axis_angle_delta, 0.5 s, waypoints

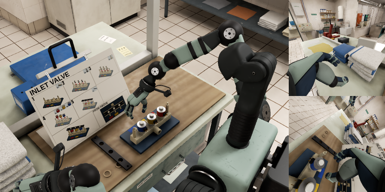R 472 -47 146, 0 -1 -100, 41 91 -1, 44, tips 13 11 105, 20 68 106, 5 68 106, -9 34 55. L 482 441 267, 63 -31 -71, -45 -89 0, 44, tips 13 -11 104, 19 -67 105, 5 -68 105, -8 -33 56. Camera -71 648 1060, 43 -59 -68, -81 -59 0

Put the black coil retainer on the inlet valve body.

right position: 5.3 14.1 -7.4; rotation: 0.04 0.00 1.00 15.0; gripper: 4.5; thumb: 0.0 -0.1 0.0; index: 0.0 0.0 0.0; middle: 0.0 0.0 0.0; ring: 0.0 0.0 0.0
left position: -0.1 0.0 0.1; rotation: -0.13 -0.85 -0.51 0.1; gripper: 4.4; thumb: 0.0 0.0 0.0; index: 0.0 0.0 0.0; middle: 0.0 0.0 0.0; ring: 0.0 0.0 0.0
